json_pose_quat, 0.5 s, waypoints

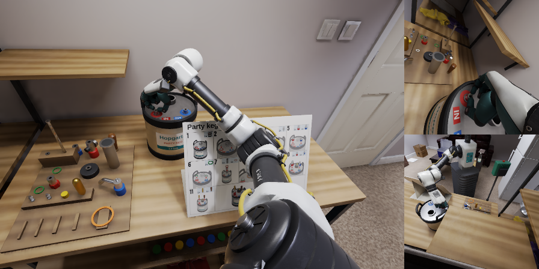R 521 -488 201, 5 -3 -100, 97 23 4, 2, tips 18 34 106, 19 59 108, 6 44 69, -10 41 61, -21 40 55. Base. Head -56 38. Camera 82 -77 609, 38 -65 -65, -83 -56 7
{"arm": {"position": [0.521, -0.488, 0.201], "rotation": [0.028, 0.621, 0.784, 0.005], "gripper": 0.002, "thumb": [0.018, 0.034, 0.106], "index": [0.019, 0.059, 0.108], "middle": [0.006, 0.044, 0.069], "ring": [-0.010, 0.041, 0.061], "little": [-0.021, 0.040, 0.055]}, "base": [0.000, 0.000, 0.000], "head": [-0.979, 0.663]}

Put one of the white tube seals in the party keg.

{"arm": {"position": [0.521, -0.489, 0.200], "gripper": 0.007, "thumb": [0.018, 0.031, 0.106], "index": [0.018, 0.063, 0.108], "middle": [0.006, 0.044, 0.072], "ring": [-0.010, 0.041, 0.063], "little": [-0.021, 0.040, 0.057]}}
